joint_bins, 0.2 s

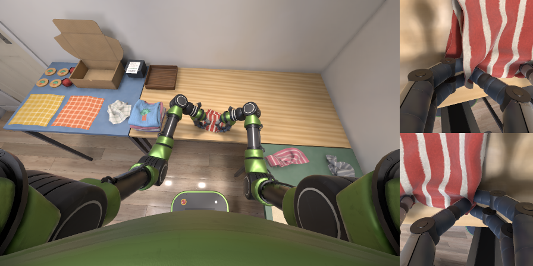R joints 4 8 89 55 -90 102, 532 -121 31, 0 27 -96, -18 -95 -27, 0, tips 0 -2 145, 12 16 143, -12 10 148. L joints -13 18 76 55 -89 93, 552 -22 31, 0 -27 -96, -19 -94 27, 0, tips 0 8 144, 12 -3 145, -12 -2 145. Torso joints 643. Base. Head 0 63. Camera 97 0 829, 45 0 -89, 0 -100 0

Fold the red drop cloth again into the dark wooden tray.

133 130 125 129 120 119 0 128 128 128 128 128 128 128 128 128 124 130 125 128 132 129 1 128 128 128 128 128 128 128 128 128 128 128 128 128 128 128
